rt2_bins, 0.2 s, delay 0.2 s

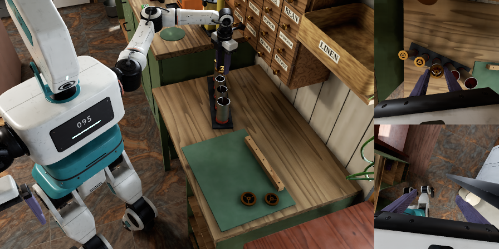R 300 -310 397, -1 0 -100, -22 -97 0, 128. L 80 731 191, 0 1 -100, 98 -20 0, 45. Base. Camera 852 -265 1128, -49 48 -72, 71 70 -2

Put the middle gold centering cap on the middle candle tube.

0 128 128 128 128 128 128 0 127 128 120 128 128 128 177 128 128 128
